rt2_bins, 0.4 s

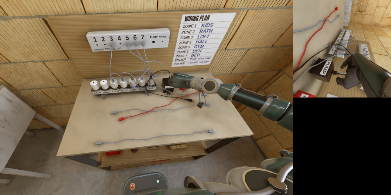R 577 -247 122, 84 -3 -54, 8 99 7, 17, tips 15 25 125, 15 70 126, 6 43 74, -10 40 65, -22 40 58. Base. Head -9 52. Camera 126 -17 583, 61 -9 -79, -15 -99 0

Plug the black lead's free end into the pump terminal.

0 113 117 124 146 163 90 211 128 128 128 128 128 128 128 128 128 128 128 128 128 127 129 128 128 128 128 128
